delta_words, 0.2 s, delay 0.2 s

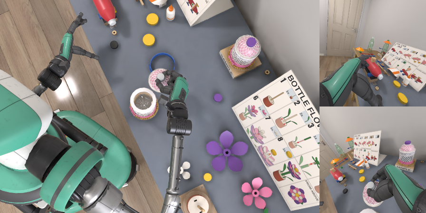R 7 1185 326, -58 63 52, 67 0 74, 10, tips 15 29 124, 15 63 126, 7 45 63, -11 43 56, -22 42 51. L -251 1235 489, 77 50 40, 32 24 -91, 96, tips 14 28 116, 25 -134 107, 4 -113 124, -13 -113 120, -28 -114 95. Base. Camera 1370, 0 98 19, 100 0 0

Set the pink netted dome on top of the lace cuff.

R left 49 up 19 near 52 ccw 17 close 10t501515496i502487495m500500500r500500500l500500500 L right 0t500501499i500500500l500500500 B500500500
